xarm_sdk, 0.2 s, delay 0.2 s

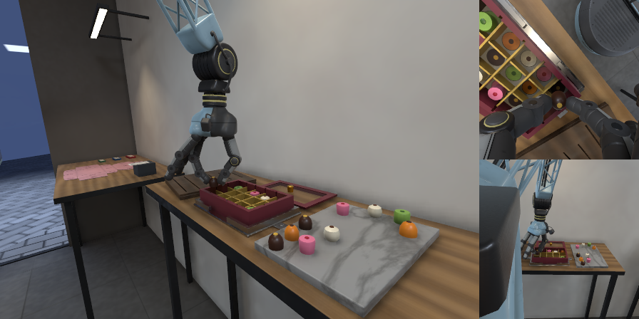R 573 -199 82, -6 7 -100, -62 78 9, 18, tips 0 -22 176, 30 109 169, 0 19 179, -30 109 169. Camera 221 -690 232, 66 73 -18, 73 -68 -6
arm.set_servo_cartesian([572.7, -199.2, 81.7, 174.7, -0.2, -141.3])
arm.set_gripper_position(99)
arm.move_thumb(0.0, -21.9, 176.5)
arm.move_index(30.3, 108.9, 168.7)
arm.move_middle(0.0, 19.1, 178.6)
arm.move_ring(-30.3, 109.0, 168.6)

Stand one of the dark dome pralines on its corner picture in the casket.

arm.set_servo_cartesian([573.0, -198.6, 68.8, 174.7, -0.2, -141.3])
arm.set_gripper_position(18)
arm.move_thumb(0.0, -16.6, 174.5)
arm.move_middle(0.0, 11.5, 176.4)
arm.move_ring(-30.3, 108.7, 168.8)
